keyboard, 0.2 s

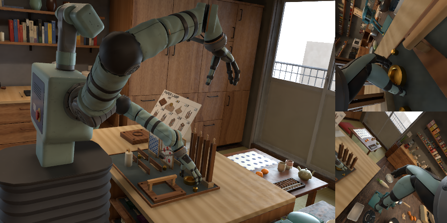R 174 139 892, 0 100 0, 85 0 53, 81, tips 13 -10 103, 18 89 104, 3 89 105. L 155 638 1204, 18 96 19, -73 1 68, 75, tips 13 4 105, 18 -83 105, 3 -83 105. Base. Camera 664, 2 27 96, 100 -8 0

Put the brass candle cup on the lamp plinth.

L> x13 thumb 2 -10 1 index 1 6 1 middle 0 7 0
